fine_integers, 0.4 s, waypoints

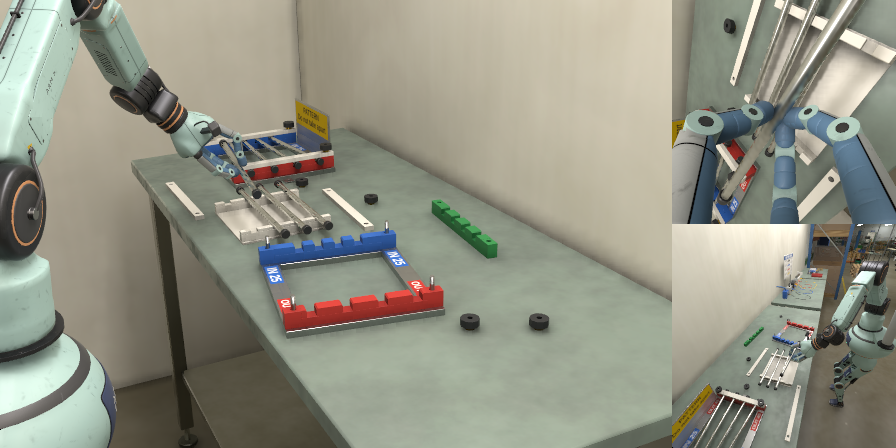R 457 481 129, 69 -1 -72, -72 13 -68, 5, tips 0 -18 146, 6 4 145, -5 4 146. Base. Camera 4 -1045 623, 37 85 -37, 91 -42 -4
45735,48121,12932,-16423,18777,-6646,526,0,-1815,14612,575,418,14535,-512,421,14587,0,0,0

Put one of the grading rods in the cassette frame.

46662,45318,16936,-12284,22167,-3962,477,0,-169,13791,-1273,-749,13135,1299,-713,13151,23,17,0
